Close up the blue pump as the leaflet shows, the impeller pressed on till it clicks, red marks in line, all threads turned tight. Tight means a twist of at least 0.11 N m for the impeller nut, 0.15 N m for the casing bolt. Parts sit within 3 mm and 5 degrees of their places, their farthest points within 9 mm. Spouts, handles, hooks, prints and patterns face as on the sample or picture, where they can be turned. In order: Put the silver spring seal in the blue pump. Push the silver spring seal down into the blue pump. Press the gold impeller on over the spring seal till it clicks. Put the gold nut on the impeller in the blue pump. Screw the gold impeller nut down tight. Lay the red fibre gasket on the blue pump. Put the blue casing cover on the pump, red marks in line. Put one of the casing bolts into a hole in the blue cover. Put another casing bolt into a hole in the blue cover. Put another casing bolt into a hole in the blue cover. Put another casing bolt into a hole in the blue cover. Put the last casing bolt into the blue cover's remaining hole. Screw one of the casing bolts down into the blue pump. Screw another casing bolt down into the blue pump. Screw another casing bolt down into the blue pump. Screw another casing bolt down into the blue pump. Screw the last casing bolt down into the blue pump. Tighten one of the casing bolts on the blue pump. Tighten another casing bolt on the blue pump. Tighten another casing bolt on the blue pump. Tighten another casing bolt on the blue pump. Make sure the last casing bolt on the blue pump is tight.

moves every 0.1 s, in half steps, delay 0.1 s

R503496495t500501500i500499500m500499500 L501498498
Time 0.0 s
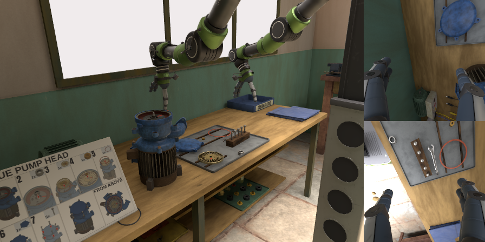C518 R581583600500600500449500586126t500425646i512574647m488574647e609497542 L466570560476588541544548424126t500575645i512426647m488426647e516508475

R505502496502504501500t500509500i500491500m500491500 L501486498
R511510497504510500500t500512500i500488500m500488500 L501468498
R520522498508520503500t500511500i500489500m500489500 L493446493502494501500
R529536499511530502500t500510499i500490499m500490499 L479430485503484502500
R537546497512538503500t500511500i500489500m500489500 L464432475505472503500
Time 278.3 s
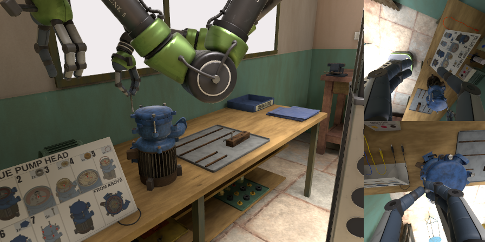C518 R445548492506600505570492571000t500492645i512508646m488510646e540501497 L436513380500600501416500554050t500534645i512467647m488467646e510519384

R503504499496500500500
hold
R503502499
R503502499497500501500
hold
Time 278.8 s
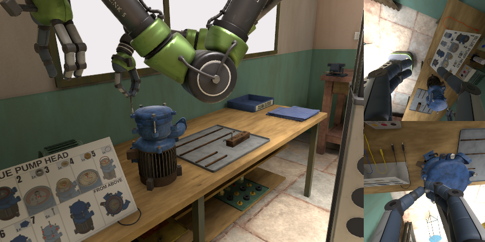C518 R444549492506600503570494571000t500492645i512508646m488510646e540500497 L436513380500600501416500554050t500534645i512467647m488467646e510519384

hold
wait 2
R504500500
R504504500
hold
hold
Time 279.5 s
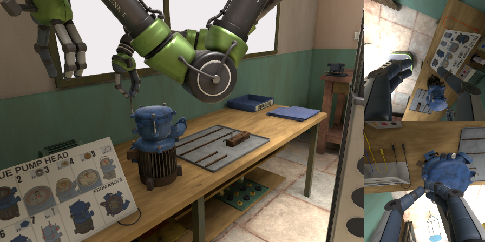C518 R444550492506600503570494571000t500492645i512508646m488510646e540501497 L436513380500600501416500554050t500534645i512467647m488467646e510519384

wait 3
R504500500
R504502500
R504504500
R503506502
R503508502
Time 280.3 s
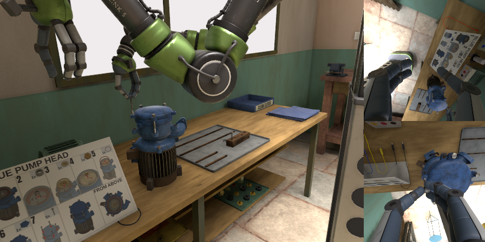C518 R445550492506600503570494571000t500492645i512508646m488510646e540501497 L436513380500600501416500554050t500534645i512467647m488467646e510519384

R503510502
R504498500
hold
hold
hold
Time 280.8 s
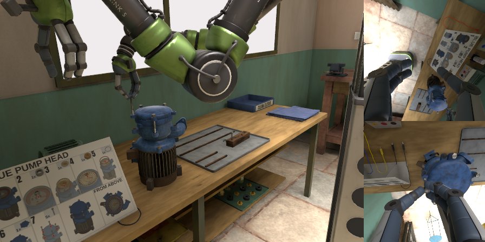C518 R444550492506600503570494571000t500492645i512508646m488509646e540501497 L436513380500600501416500554050t500534645i512467647m488467646e510519385

hold
hold
R504492500
R503484502
R503480502
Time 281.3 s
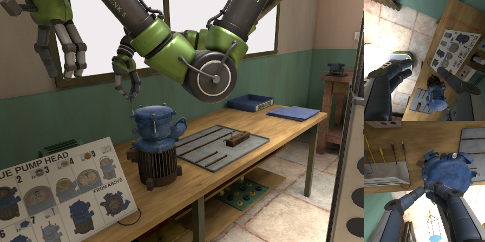C518 R445550492506600503570494571000t500492645i512508646m488509646e540501497 L436513380500600501416500554050t500534645i512467647m488467646e510519384

R503480502
hold
hold
hold
hold
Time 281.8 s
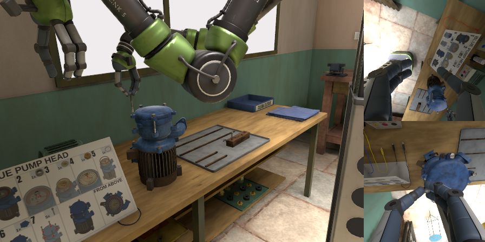C518 R445547492506600503570494571000t500492645i512508646m488509646e540501497 L436513380500600501416500554050t500534645i512467647m488467646e510519384

R503500499
R503502499502500501500
R503504499
R504504500502500504500
R503504502
R503504502
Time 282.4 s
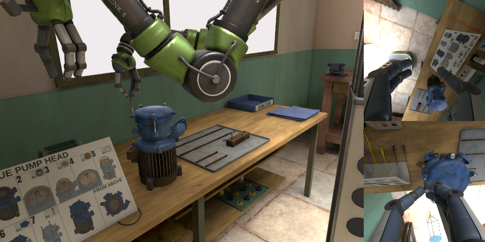C518 R445549492505600504570494571000t500492645i512508646m488509646e541501497 L436513380500600501416500554050t500534645i512467647m488467646e510519384

R503502502501500503500
hold
hold
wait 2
R504502500
R504506500
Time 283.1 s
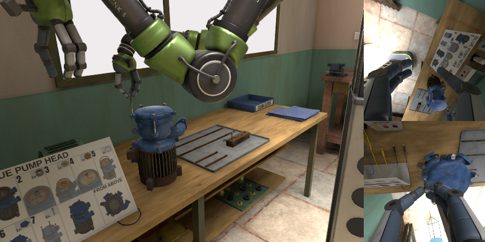C518 R444549492503600504570495571000t500492645i512508646m488509646e541502497 L436513380500600501416500554050t500534645i512467647m488467646e510519384

R504508500
R503508499
R503508499
R504510500
Ri500491496m500492497
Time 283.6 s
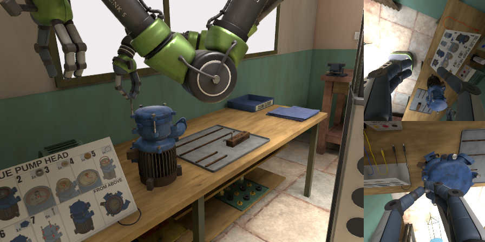C518 R444551492503600504570495571000t500492645i512508646m488509646e542502497 L436513380500600501416500554050t500534645i512467647m488467646e510519384

hold
hold
hold
R503514502
R502530501
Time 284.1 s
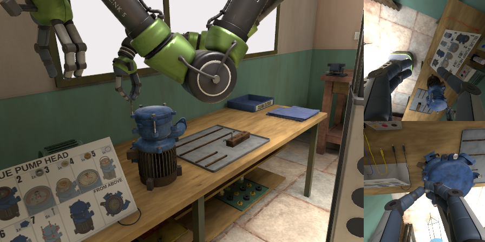C518 R445552492503600504570495571000t500492645i512508646m488510646e542502497 L436513380500600501416500554050t500534645i512467647m488467646e510519384

R504548500
R504556500
R504552500
R504540500
R504522500
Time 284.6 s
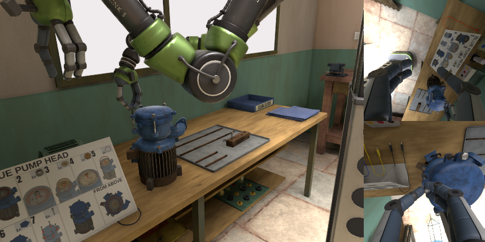C518 R445563492504600504570495571000t500492645i512508646m488510646e542503497 L436513380500600501416500554050t500534645i512467647m488467646e510519384

hold
hold
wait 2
R502500501
R502500501503500499500
R502502501
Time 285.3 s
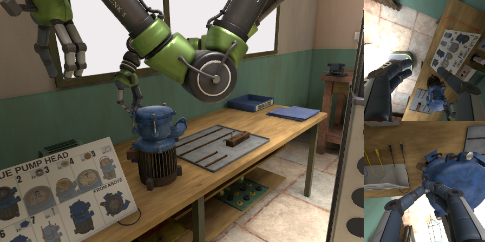C518 R445564492504600504570495571000t500492645i512508646m488510646e542502497 L436513380500600501416500554050t500534645i512467647m488467646e510519384

R503502499503500499500
hold
hold
hold
R504498500501500498500
hold
